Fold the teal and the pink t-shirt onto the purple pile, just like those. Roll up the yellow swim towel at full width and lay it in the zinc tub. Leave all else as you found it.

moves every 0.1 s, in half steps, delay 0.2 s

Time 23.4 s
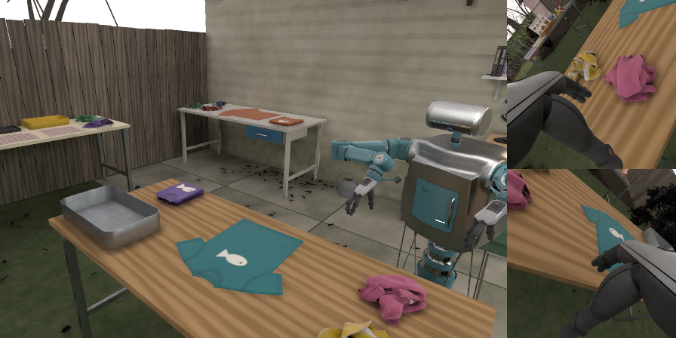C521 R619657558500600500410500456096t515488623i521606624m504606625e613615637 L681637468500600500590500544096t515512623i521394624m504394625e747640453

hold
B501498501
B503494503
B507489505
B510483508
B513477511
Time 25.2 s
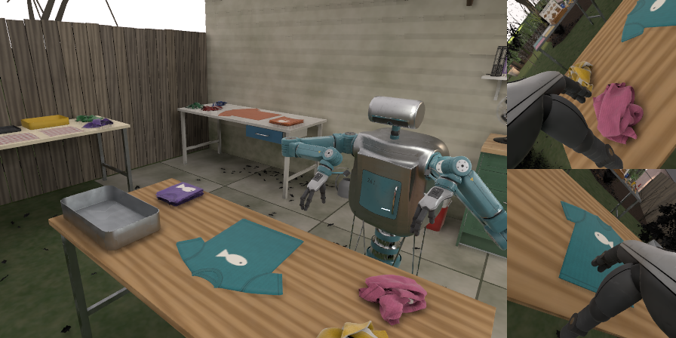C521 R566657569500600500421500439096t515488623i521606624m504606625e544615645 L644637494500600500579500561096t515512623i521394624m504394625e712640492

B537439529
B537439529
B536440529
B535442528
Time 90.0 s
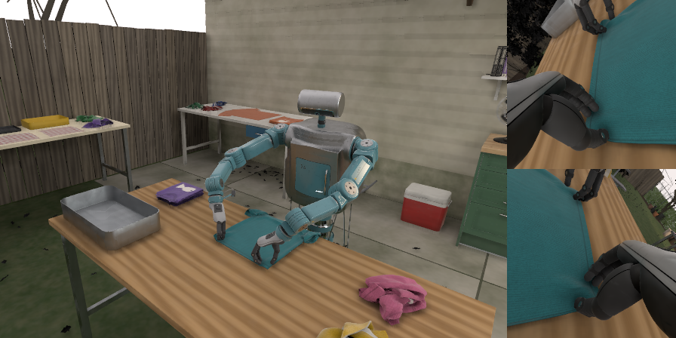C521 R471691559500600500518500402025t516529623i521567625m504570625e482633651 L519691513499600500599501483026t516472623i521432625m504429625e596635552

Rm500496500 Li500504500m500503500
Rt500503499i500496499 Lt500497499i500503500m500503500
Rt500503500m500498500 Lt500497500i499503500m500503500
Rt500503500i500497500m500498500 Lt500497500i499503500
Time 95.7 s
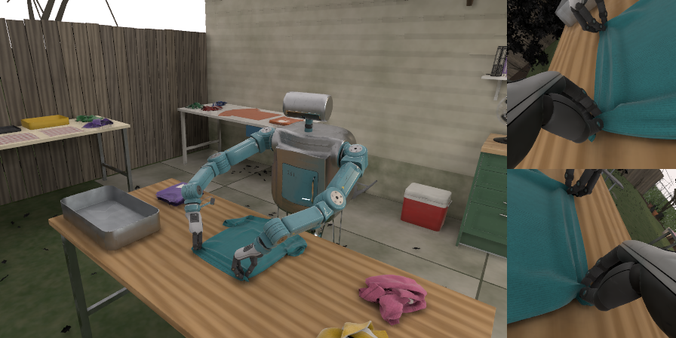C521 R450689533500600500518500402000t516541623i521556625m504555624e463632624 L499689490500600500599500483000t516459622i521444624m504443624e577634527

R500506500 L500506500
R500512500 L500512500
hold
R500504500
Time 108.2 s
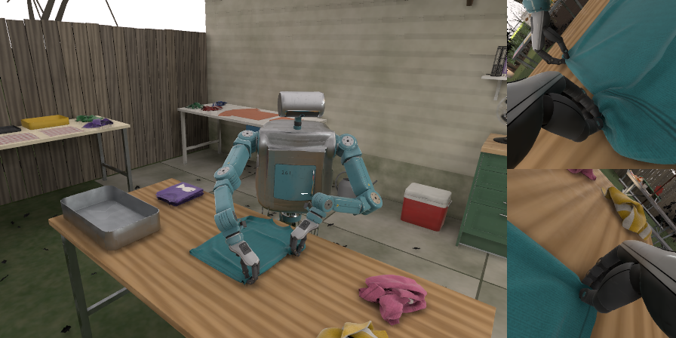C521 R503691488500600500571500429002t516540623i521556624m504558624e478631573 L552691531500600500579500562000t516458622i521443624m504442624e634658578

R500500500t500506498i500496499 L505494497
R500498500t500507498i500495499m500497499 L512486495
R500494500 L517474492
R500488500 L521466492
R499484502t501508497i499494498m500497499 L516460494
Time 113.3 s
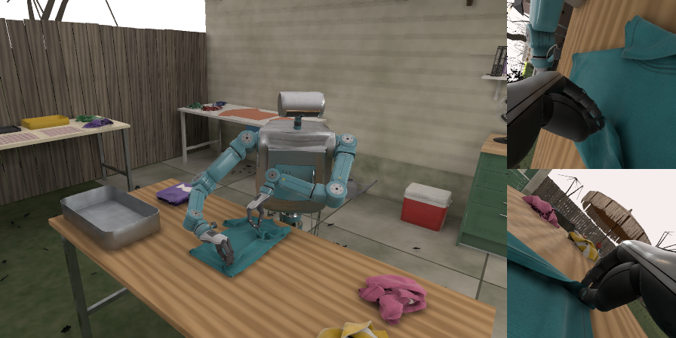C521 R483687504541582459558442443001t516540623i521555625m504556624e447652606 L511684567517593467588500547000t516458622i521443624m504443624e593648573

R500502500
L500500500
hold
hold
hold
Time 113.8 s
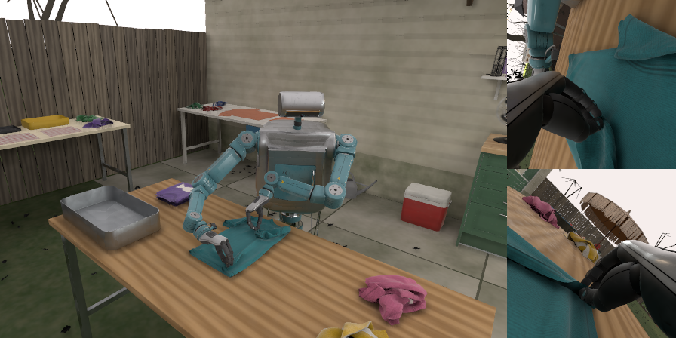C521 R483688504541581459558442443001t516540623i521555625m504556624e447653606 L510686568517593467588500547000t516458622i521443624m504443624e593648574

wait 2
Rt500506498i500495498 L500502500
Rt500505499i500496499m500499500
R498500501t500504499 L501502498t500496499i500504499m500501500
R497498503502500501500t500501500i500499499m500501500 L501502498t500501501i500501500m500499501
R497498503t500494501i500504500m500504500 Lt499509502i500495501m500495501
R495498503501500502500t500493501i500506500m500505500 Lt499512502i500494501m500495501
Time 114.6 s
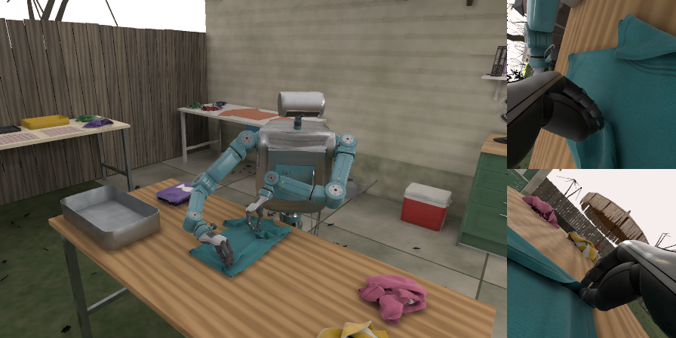C521 R483688505541581459558442443001t516540623i521555625m504557625e447652606 L510686567517593467588500547000t516458623i521443625m504442625e593648574

R494498505503500503500t500491501i500507501m500505501 Lt499511501i500493501m500495500
R494496505503500503500 Lt500507500i500495500m500496500
R494494505503500505500t500495500i500504500m500503500 L502500499t500504500m500497500
R492494506505500506500 Lt500504500i500497500m500496500
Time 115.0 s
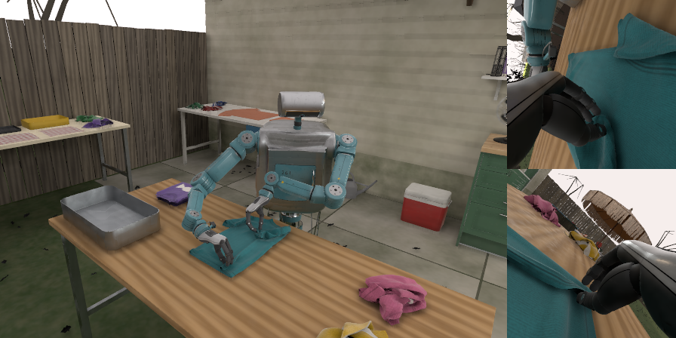C521 R482687506540583461559444442016t515531624i521562625m504562626e446651607 L510686567517593467588500547019t515470624i521436625m504436625e594649574

R489492507507502506500t500497500i500503500m500503500 L501496498502502501500t500504500i500496500m500496500
R490484512507502506500 L501488496506504502500
R485472516510504509500t500497500i500503500m500503500 L502476492511506505500t500504500i500496500m500497500e515480484
R481462522513506512500t500498500e458448517 L501462488516510509500i500498500e523464471
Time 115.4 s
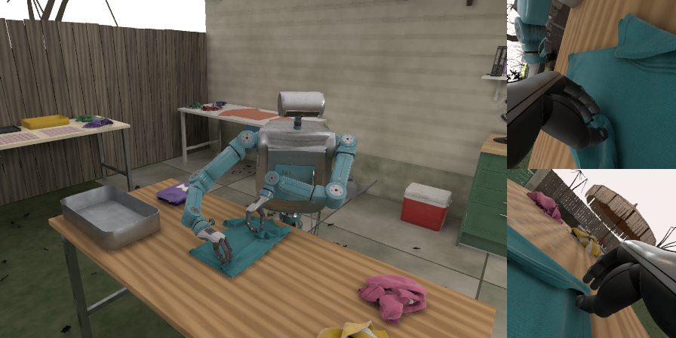C521 R480685507536586464561449439022t515528624i521565625m504565625e442648608 L511685567516594469589500546027t515474624i521432625m504432625e595648573

R480454525513508512500t500498500i500502500m500503500 L502454486520514510500i500498500m500498500e527454466
R480456525513508512500 L502454486521514508500e528452469
R484462520512508510500t500499500i500501500 L501460488519510508500t501501500i500499500m500499500e522456475
R487472515508506507500t500499500 L500470492515508506500m500499500e516468482
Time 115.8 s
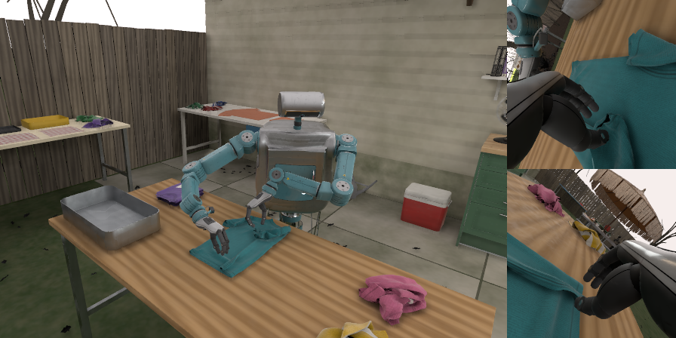C521 R475677513526592470561461431027t515526624i521568625m504568625e434637612 L511677565508598480593500538033t515477624i521429625m504429625e600640567

R491484508505502504500 L499482496e510480488
R495492503 L499492498504502501500
hold
hold
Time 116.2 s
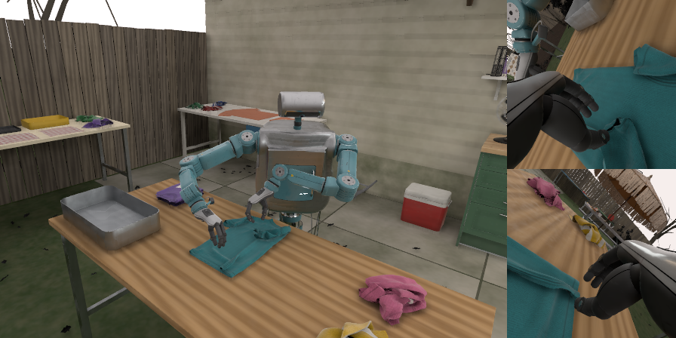C521 R473673515522594474561466428028t515525624i521568625m504569625e432633613 L510672564505599487594500534034t515477624i521429625m504429625e602635564

hold
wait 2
L504500495502504501500
L505502491504510501500
L507504483508516502500t500496500i500502500m500502500
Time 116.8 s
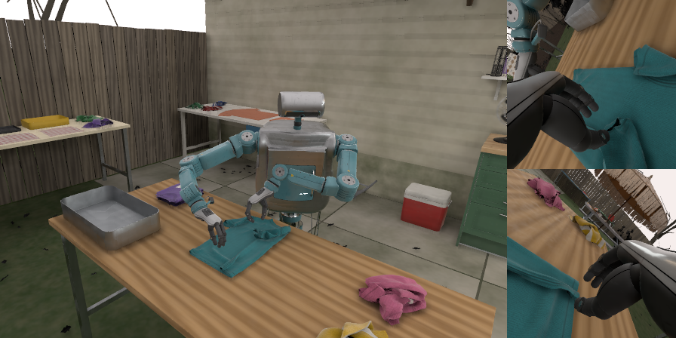C521 R473673515522594474561466428029t515525624i521568625m504569625e432633613 L511672564505599488594500533034t515477624i521429625m504428625e603635564

L508504479510522503500t500499500i500501500
L509506476510526503500t500497500i500502500
L509508476510528503500t499500500m500501500
L510512474510528501500t500497500i500502500
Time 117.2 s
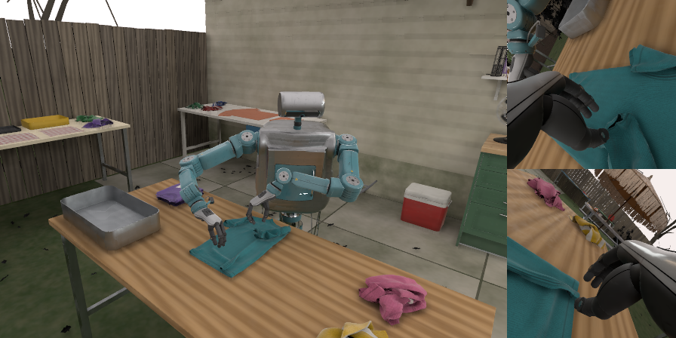C521 R473673515522594474561466428029t515525624i521568625m504569625e432633613 L512673560502600493598500519030t516475624i521430625m504430625e607635563

L509514476508530500500t500501500i500499500
L509516478506530502500t500497500i500502500m500502500
L509520478504530501500t500501500i500499500m501500500
L509526478502532499500t500497500i500503500m500501500
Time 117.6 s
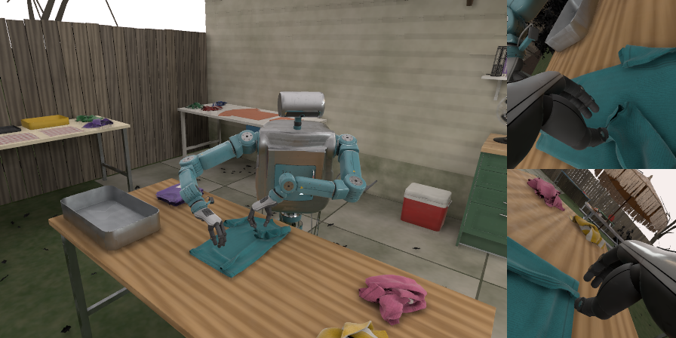C521 R473673515522594474561466428029t515525624i521568625m504569625e432633613 L514676555500600499600500498028t515474624i521431625m504431625e609635563

L508530479501534498500t500501500i500501500
L506534487498524499500
L504536493498512501500i500499500
L501530498500506500500
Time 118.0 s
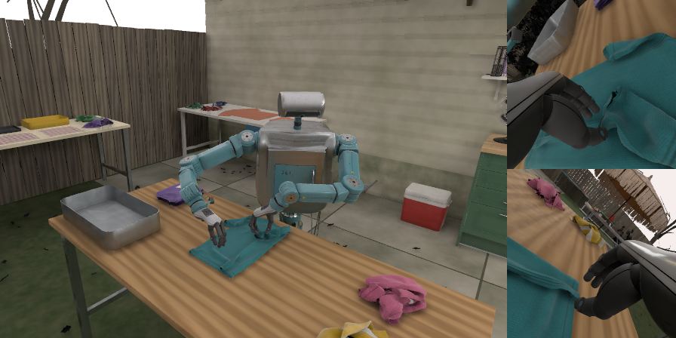C521 R473673515522594474561466428029t515525624i521568625m504569625e432633613 L516682551500600500597500477026t515474624i521433625m504432625e606637564

L501520498
L500510500
hold
hold
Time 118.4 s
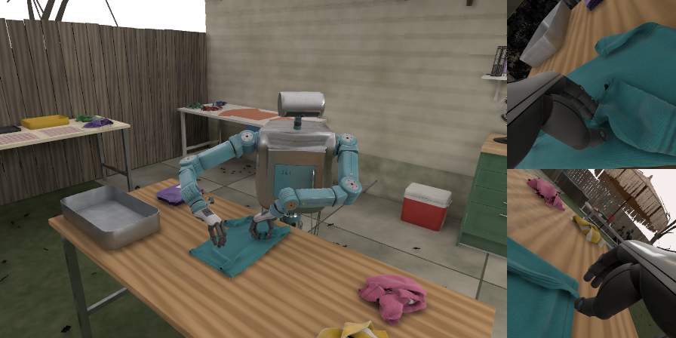C521 R473673515522594474561466428029t515525624i521568625m504569625e432633613 L516687550500600500597500474027t515474624i521432625m504432625e605639565

hold
Lt500498500i500502500m500502500
Lt500497500m500501500
L499500502t500499500m500502500
Lt500498500i500502500
Lt500494499i500505499m500503499
Lt500499500i500501500m500501500
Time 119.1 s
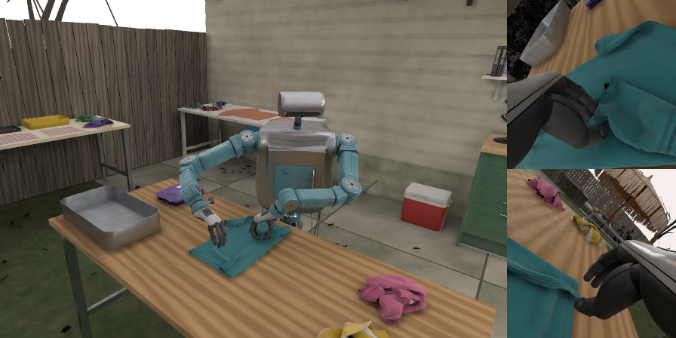C521 R473673515522594474561466428029t515525624i521568625m504569625e432633613 L516687551500600500597500474024t515472624i521434625m504434625e605639565

L502502501t500496499i500503499m500502499
Lt500500501i500501501m500502501
Lt500499500i500501500m500501500
L499500502t500501501
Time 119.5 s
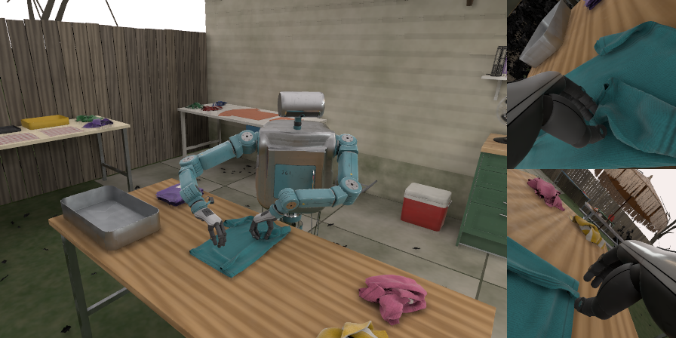C521 R473673515522594474561466428029t515525624i521568625m504569625e432633613 L516687551500600500597500474017t515469623i521437625m504436625e606639565

Lt500498500i500502500m500501500
Lt500494498i500504499m500502499
Lt500498500i500502500m500503500
Lt500498500m500501500
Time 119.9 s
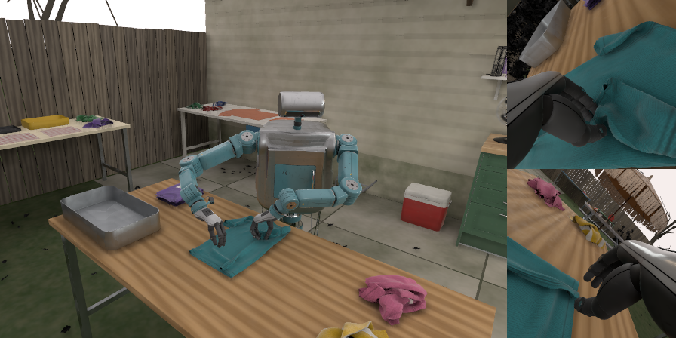C521 R473673515522594474561466428029t515525624i521568625m504569625e432633613 L516687551500600500597500474013t516467624i521439625m504437625e606639565

Lt500495499i500502499m500501500
Lt501490497i500506498m500503499
hold
L502500501
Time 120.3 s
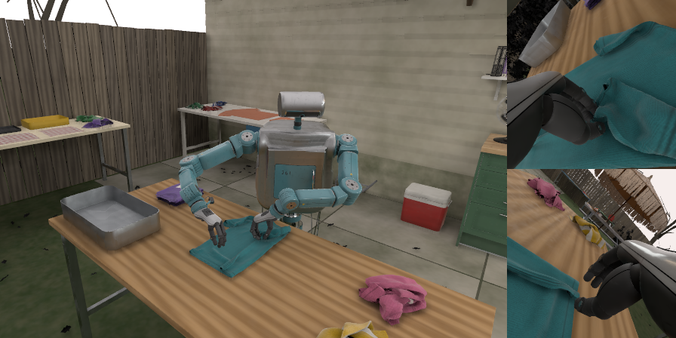C521 R473673515522594474561466428029t515525624i521568625m504569625e432633613 L516687551500600500597500474005t516461623i521442624m504440625e606639565

Lt500496499
L501502502i500503499m500501500
hold
Lt500496499i499504499m500501500
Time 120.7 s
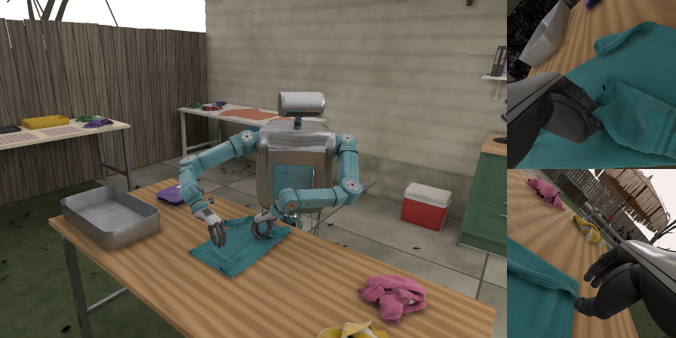C521 R473673515522594474561466428029t515525624i521568625m504569625e432633613 L516687551500600500597500474001t516458622i521444624m504442624e606640565

hold
Lm500501500
Lt501495499i500505499
Lm500501500
Lt501494498
Li500506498m500502500
L501496502
L503486505500498500500
L502474509500496500500t501493498
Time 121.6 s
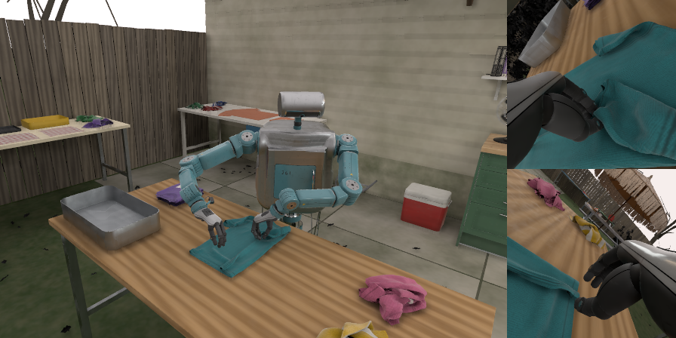C521 R473673515522594474561466428029t515525624i521568625m504569625e432633613 L516687552500600500597500474000t516458623i521444625m504444624e606640565

L502464513500496500500e513480491
L503464520500494500500
L501470525500492500500i499507498
L499482533500492500500m500501500
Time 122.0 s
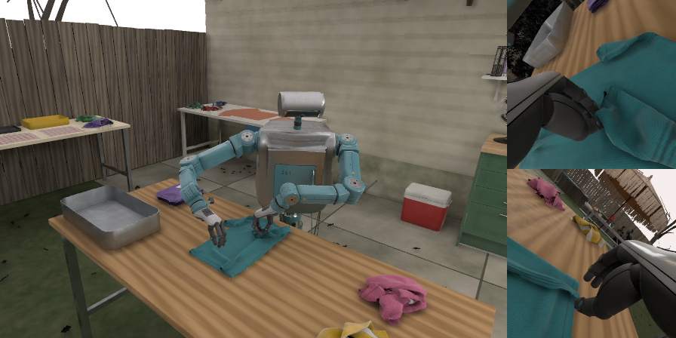C521 R473672515522594474561466428029t515525624i521568625m504569625e432633613 L517680554500600500597500477000t516458623i521444625m504445624e609636564

L494492540500490500500
L490498547500490500500t501492497
L488500553502488501500m500501499
L487500552502488501500
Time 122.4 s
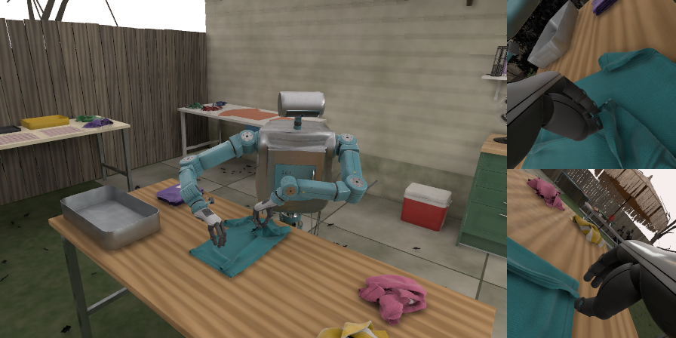C521 R473673515522594474561466428029t515525624i521568625m504569625e432633613 L516678562500600500599500484000t515458623i521444625m504445624e610637564

L486502548500488500500
L486510542500490500500m500501500
L487520538500490500500
L488530532500490500500
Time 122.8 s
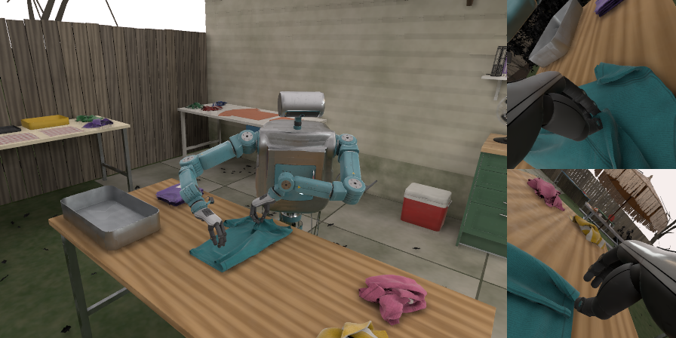C521 R473673515522594474561466428029t515525624i521568625m504569625e432633613 L513679573500600500600500493000t515458623i521444625m504446624e608639565

L490534526500492500500
L492530519500494500500
L494524513500496500500e494508505
L496514507
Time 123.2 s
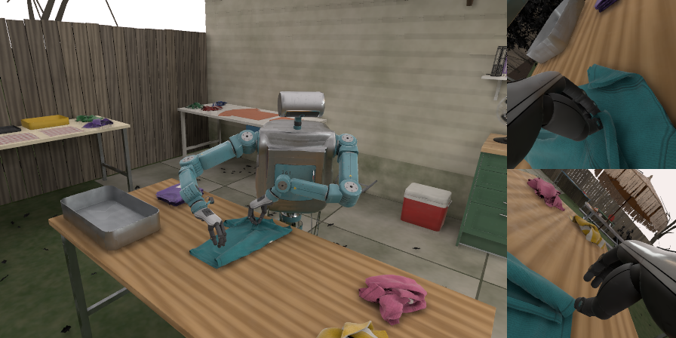C521 R473673515522594474561466428029t515525624i521568625m504569625e432633613 L511685578500600500600500499000t515458623i521444625m504446624e606643567

L497506503500498500500
hold
L500500500
hold
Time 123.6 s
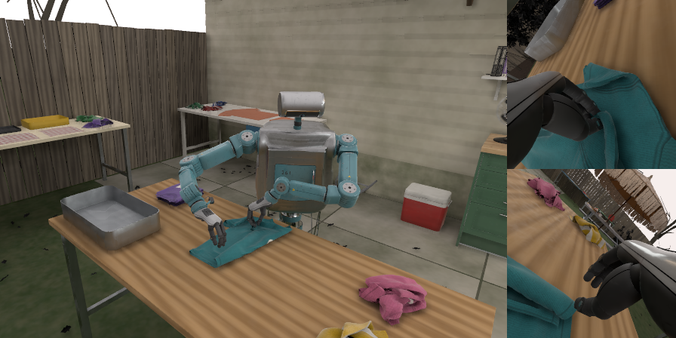C521 R473673515522594474561466428029t515525624i521568625m504569625e432633613 L510687579500600500600500500000t515458623i521444625m504446624e606644568

hold
R498502506505498504500
R495506511508496507500t500501500i500499500m500499500
R489510517513494512500
R486514521516492515500
R487518521518492516500
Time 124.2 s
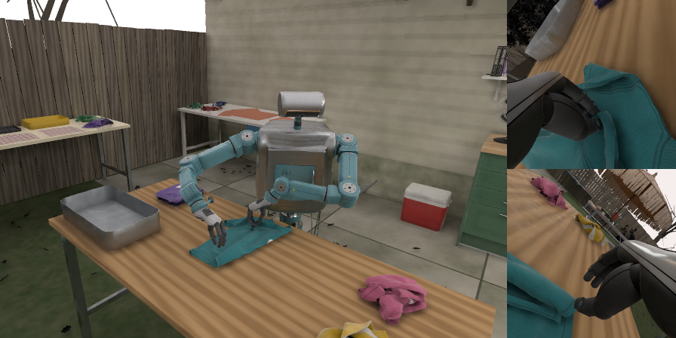C521 R472673517519596478563471428028t515525624i521568625m504568625e432632612 L510687579500600500600500500000t515458623i521444625m504446624e606644568

R490524520518492516500
R491526516516492515500
R494528513514494515500
R497532510512494514500
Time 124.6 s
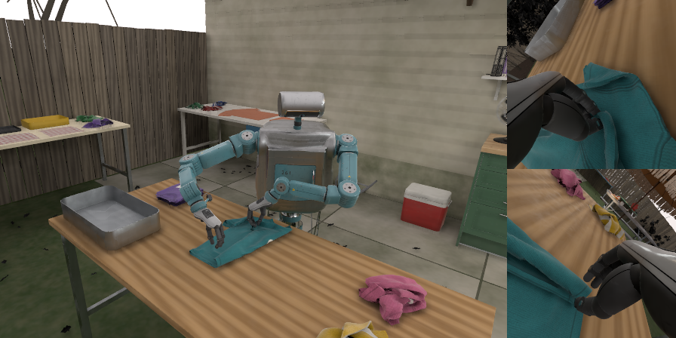C521 R469678521509599491570487430027t515526624i521568625m504568625e432631610 L510687579500600500600500500000t515458623i521444625m504446624e606644568

R503534505509494511500
R512528495
R519518487501500502500
R516516488502500501500
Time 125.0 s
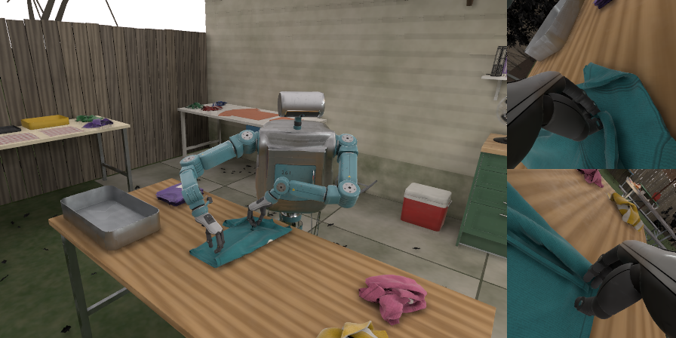C521 R469685523500600499573499432027t515526624i521568625m504568625e435632607 L510687579500600500600500500000t515458623i521444625m504446624e606644567

R509516492
R503516497
R501514498
hold
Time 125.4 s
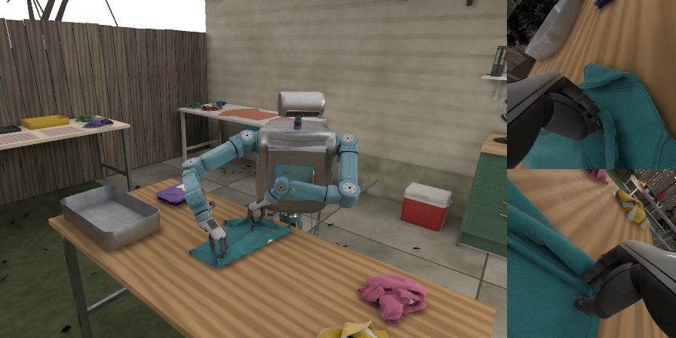C521 R472688521500600500574500432027t515526624i521567625m504568625e437634604 L510687579500600500600500500000t515458623i521444625m504446624e606644567

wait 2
Rm501500500
R500502500
R500504500
Rt500501500i500499500m500499500
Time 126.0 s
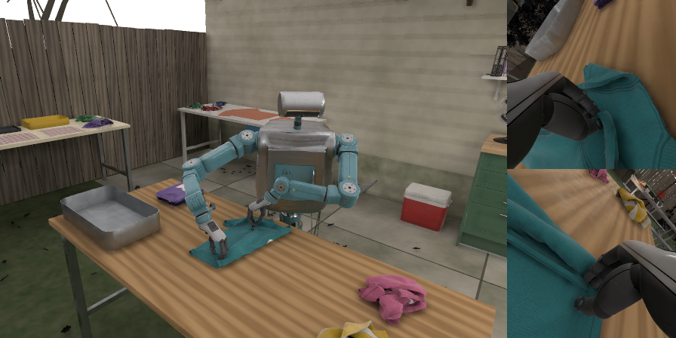C521 R472689521500600500573500432027t515526624i521567625m504568625e437634604 L510687579500600500600500500000t515458623i521444625m504446624e606644568

R502502499t500505499i500497499m500498499
Rt500504500i500497500m500496500
R502502499m500499500
Rt500500501i500500501m500500501
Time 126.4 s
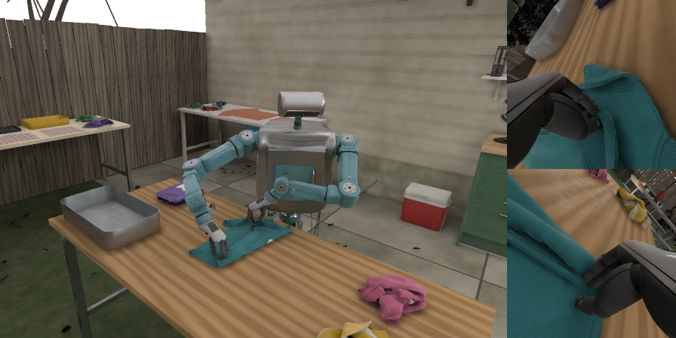C521 R472690521500600500573500432020t515530624i521565625m504565625e437635604 L510687579500600500600500500000t515458623i521444625m504446624e606644568

R502500499t500499500
Rt500504499i500497499m500498500
R502502499t501509497i500494498m500496499
R502502499t501512497i500493498m500496499
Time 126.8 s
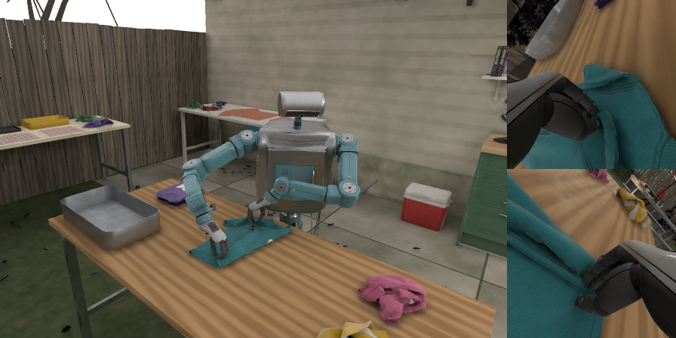C521 R472690521500600500573500432019t515530624i521564625m504564625e437635604 L510687579500600500600500500000t515458623i521444625m504446624e606644568

Rt500498501i500501501m500499500
R501500498t499497502i500500501m500497501
Rt499497502i500499501
R502500499t500502501i500497501m500496501
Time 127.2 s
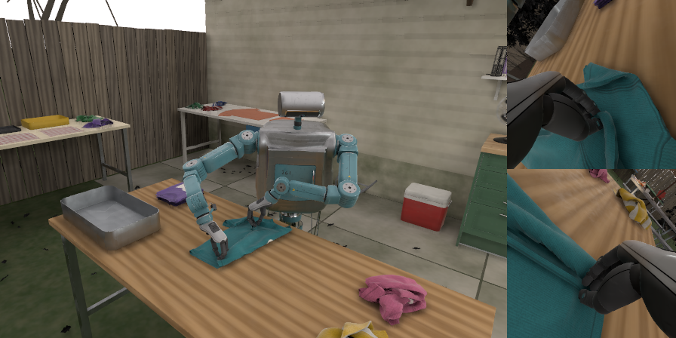C521 R473690520500600500574500432011t515535624i521560625m504561625e438635604 L510687579500600500600500500000t515458623i521444625m504446624e606644568

R502500499t500504500i500497500m500495500
Rt500505500i500495500m500495500
Rt500505500i500495500m500494500
Rt500504500i500495500m500495500
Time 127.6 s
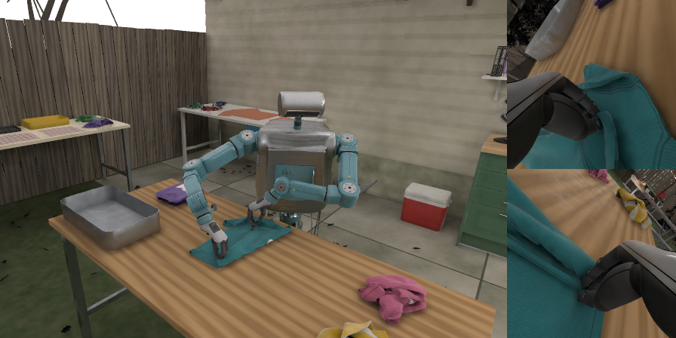C521 R473690520500600500574500432003t515537624i521556625m504555626e438635603 L510687579500600500600500500000t515458623i521444625m504446624e606644568

Rt500504500i500494500m500494500
Rt500505500i500494499m500494500
Rt500505500i500494499
Rt500506499
